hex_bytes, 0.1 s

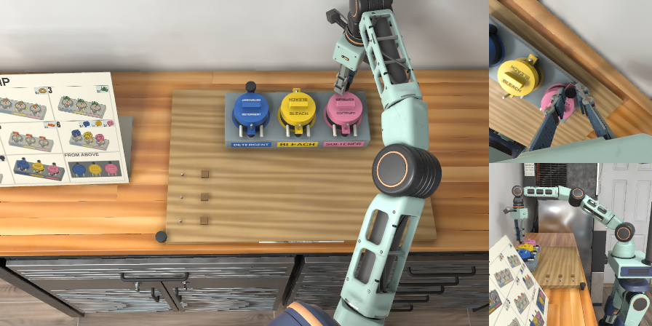R 253 1108 725, 0 100 0, 60 0 80, 25. Base. Camera 1239, 1 91 42, 100 -1 0

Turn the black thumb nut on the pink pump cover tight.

7FD8048018077FCA76E18800800800
